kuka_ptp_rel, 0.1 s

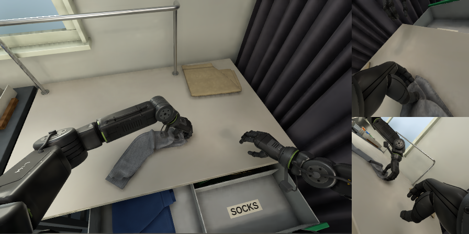R joints 20 90 -67 127 -84 -14 145, 385 -251 875, 37 30 -88, 69 55 47, 34, tips 13 16 104, 17 63 106, 3 63 105, -10 63 102, -23 64 92. L joints 52 20 -74 85 67 -59 -25, 473 -28 794, -2 11 -99, -15 98 11, 22, tips 12 -20 104, 17 -56 105, 4 -54 105, -11 -54 102, -23 -59 92. Torso joints 729. Base. Head 0 53. Camera 127 -2 1391, 60 0 -80, 0 -100 0

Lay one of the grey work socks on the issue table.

R: GRIP(34.3)
L: PTP_REL {A1 0.23, A2 -0.08, A3 -0.18, A4 -0.05, A5 -0.10, A6 -0.54, A7 0.29}
L: GRIP(14.5)
L: SET_thumb({thumb_x 0.0, thumb_y -1.2, thumb_z 0.0})
L: SET_index({index_x 0.0, index_y 1.3, index_z 0.0})
L: SET_middle({middle_x 0.0, middle_y 1.5, middle_z 0.0})
L: SET_ring({ring_x 0.0, ring_y 1.5, ring_z 0.0})
L: SET_little({little_x 0.0, little_y 1.2, little_z 0.0})
